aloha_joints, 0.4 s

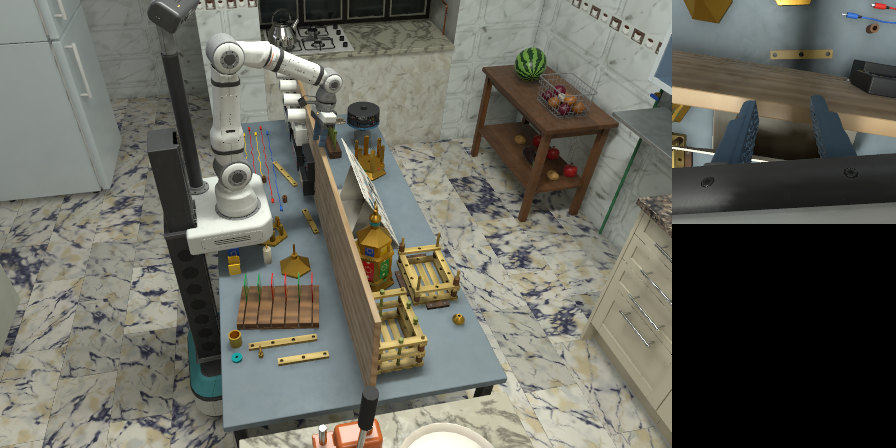R joints -10 -1 121 0 72 1, 380 57 403, -19 -4 -98, -17 99 -1, 42. Torso joints 600. Base. Camera 12 -1532 1369, 20 74 -64, 97 -26 0
[-0.179, -0.023, 2.109, -0.004, 1.254, 0.013, 0.38, 0.600, 0.000, 0.000, 0.000]

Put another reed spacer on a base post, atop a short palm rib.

[-0.516, 0.017, 2.262, -0.053, 1.175, -0.130, 0.38, 0.600, 0.000, 0.000, 0.001]
